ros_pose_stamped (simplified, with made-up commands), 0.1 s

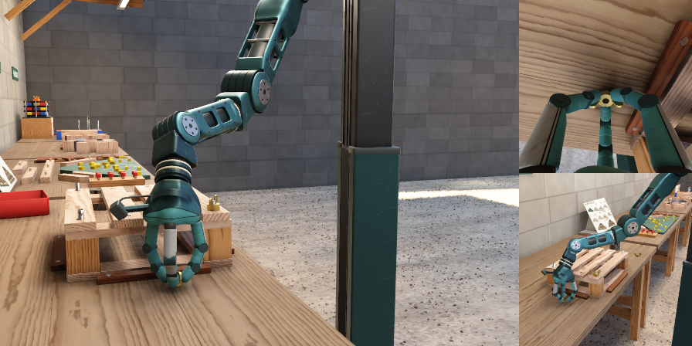R 300 485 23, 0 0 -100, 2 -100 0, 18, tips 0 -17 151, 15 9 152, -15 9 152. Base. Camera 173 1365 306, -2 -99 -13, -100 2 0
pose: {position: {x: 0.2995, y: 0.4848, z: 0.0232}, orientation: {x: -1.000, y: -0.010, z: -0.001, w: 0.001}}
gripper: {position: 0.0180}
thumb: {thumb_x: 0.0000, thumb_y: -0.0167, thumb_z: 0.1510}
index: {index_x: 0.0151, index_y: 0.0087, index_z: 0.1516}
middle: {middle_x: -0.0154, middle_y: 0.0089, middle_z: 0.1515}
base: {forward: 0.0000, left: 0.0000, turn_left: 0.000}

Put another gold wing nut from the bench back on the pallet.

pose: {position: {x: 0.3031, y: 0.4842, z: 0.0618}, orientation: {x: -1.000, y: -0.006, z: -0.001, w: 0.001}}
gripper: {position: 0.0032}
thumb: {thumb_x: 0.0000, thumb_y: -0.0084, thumb_z: 0.1473}
index: {index_x: 0.0014, index_y: 0.0015, index_z: 0.1445}
middle: {middle_x: -0.0018, middle_y: 0.0007, middle_z: 0.1444}
base: {forward: 0.0002, left: 0.0000, turn_left: 0.000}
